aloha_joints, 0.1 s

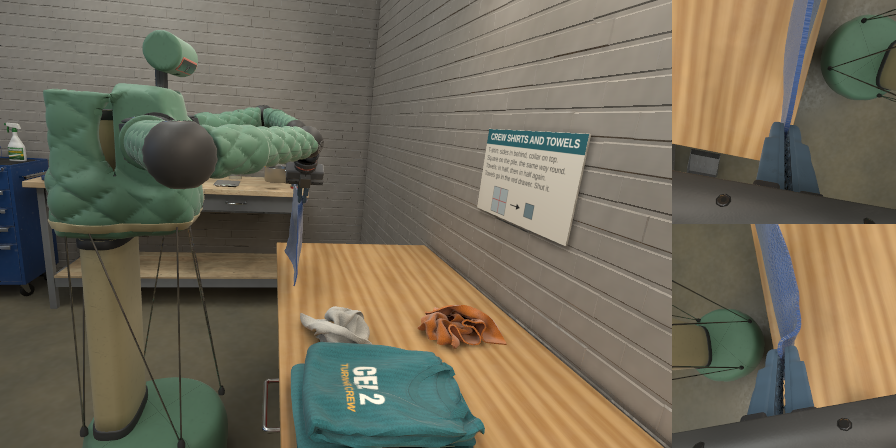R joints 96 73 -92 137 -73 64 -29, 520 -208 1148, -1 50 -86, 100 1 0, 4. L joints 109 59 -105 139 98 -79 -12, 516 193 1134, 0 -9 -100, -100 -1 0, 2. Torso joints 752. Base. Camera 428 -1461 1387, 16 96 -24, 99 -15 7
[1.900, 1.037, -1.827, 2.418, 1.714, -1.377, -0.212, 0.02, 1.667, 1.268, -1.603, 2.398, -1.267, 1.118, -0.501, 0.04, 0.752, 0.000, 0.000, 0.000]

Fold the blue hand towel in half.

[1.901, 1.037, -1.827, 2.418, 1.714, -1.378, -0.214, 0.00, 1.668, 1.269, -1.603, 2.398, -1.267, 1.118, -0.500, 0.05, 0.752, 0.000, 0.000, 0.000]
